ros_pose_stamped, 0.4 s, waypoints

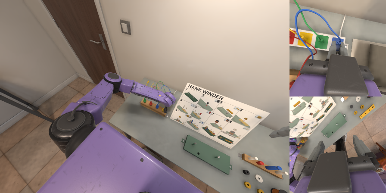R 379 -330 385, 0 0 -100, -48 -88 0, 94. L 592 97 56, 65 3 -76, 4 -100 -1, 15. Base. Camera 108 38 713, 48 30 -82, 53 -85 0
right_pose: {position: {x: 0.3786, y: -0.3297, z: 0.3848}, orientation: {x: -0.968, y: 0.250, z: -0.001, w: 0.001}}
right_gripper: {position: 0.0940}
left_pose: {position: {x: 0.5922, y: 0.0972, z: 0.0557}, orientation: {x: -0.938, y: -0.016, z: -0.345, w: 0.008}}
left_gripper: {position: 0.0148}
base: {forward: 0.0000, left: 0.0000, turn_left: 0.000}

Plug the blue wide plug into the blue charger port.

right_pose: {position: {x: 0.3805, y: -0.3298, z: 0.3840}, orientation: {x: -0.968, y: 0.250, z: 0.000, w: 0.000}}
left_pose: {position: {x: 0.5924, y: 0.0971, z: 0.0397}, orientation: {x: -0.941, y: -0.015, z: -0.338, w: 0.009}}
left_gripper: {position: 0.0004}
